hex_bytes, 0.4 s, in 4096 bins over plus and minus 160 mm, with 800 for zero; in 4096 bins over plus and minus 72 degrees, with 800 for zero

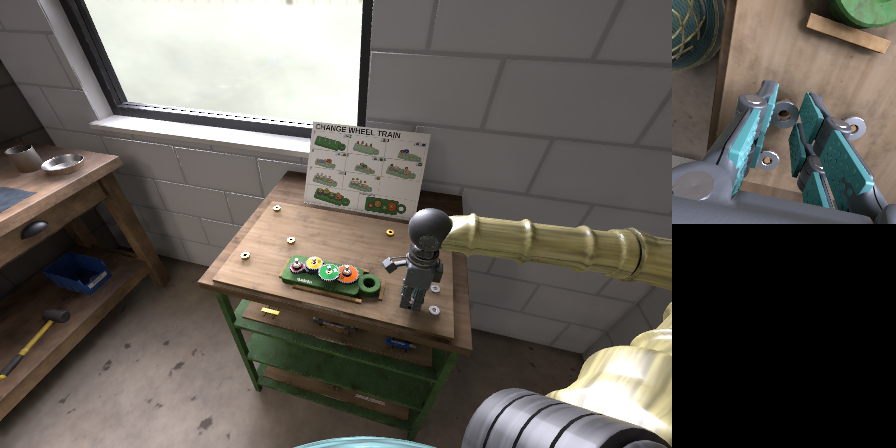R 190 626 457, 0 100 0, 27 0 96, 23. Base. Head -29 40. Camera 675, 0 64 77, 100 0 0

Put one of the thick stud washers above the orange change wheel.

95884553B800800800DA3800800800800800
